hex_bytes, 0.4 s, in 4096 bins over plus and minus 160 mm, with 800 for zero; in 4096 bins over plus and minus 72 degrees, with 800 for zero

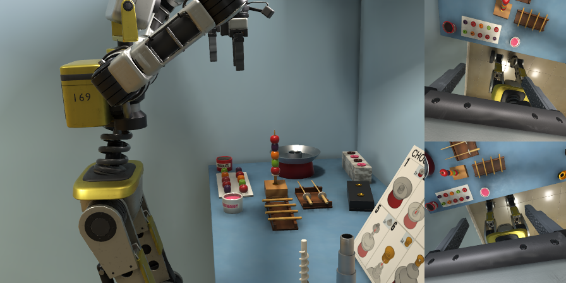R 65 128 1337, 0 100 0, 1 0 -100, 110. L -3 120 1536, 0 100 0, 1 0 -100, 110. Base. Camera 586, -1 25 97, 100 5 0

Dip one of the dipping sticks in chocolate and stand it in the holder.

80480C801800800800000800800800800800800000801800679
